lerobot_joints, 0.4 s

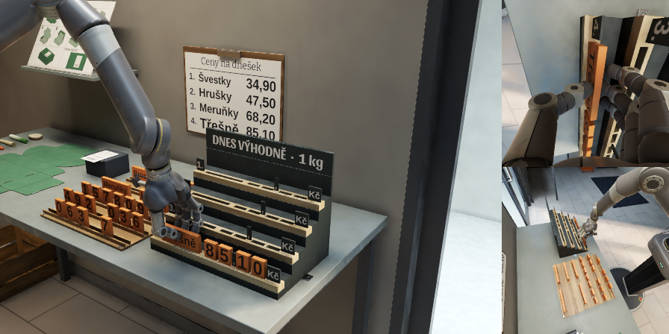R joints 10 51 -32 108 58 41 -115, 534 -293 927, 21 4 -98, 95 23 22, 7, tips 0 0 170, 30 39 178, 0 30 179, -30 37 178. Torso joints 901. Camera -56 -1275 1517, 61 71 -34, 76 -65 0
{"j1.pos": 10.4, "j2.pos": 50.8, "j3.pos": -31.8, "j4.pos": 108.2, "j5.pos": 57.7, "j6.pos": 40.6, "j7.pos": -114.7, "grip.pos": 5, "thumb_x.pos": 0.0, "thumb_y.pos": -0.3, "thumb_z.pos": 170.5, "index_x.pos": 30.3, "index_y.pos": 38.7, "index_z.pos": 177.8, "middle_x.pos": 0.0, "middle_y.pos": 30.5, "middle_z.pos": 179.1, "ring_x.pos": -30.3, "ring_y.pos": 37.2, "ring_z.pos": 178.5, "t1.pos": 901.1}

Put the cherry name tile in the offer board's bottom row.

{"j1.pos": 10.4, "j2.pos": 50.9, "j3.pos": -31.4, "j4.pos": 108.5, "j5.pos": 58.9, "j6.pos": 39.4, "j7.pos": -115.2, "grip.pos": 0, "thumb_x.pos": 0.0, "thumb_y.pos": -0.3, "thumb_z.pos": 169.0, "index_x.pos": 30.3, "index_y.pos": 38.3, "index_z.pos": 178.4, "middle_x.pos": 0.0, "middle_y.pos": 26.7, "middle_z.pos": 178.4, "ring_x.pos": -30.3, "ring_y.pos": 36.9, "ring_z.pos": 178.4, "t1.pos": 901.1}
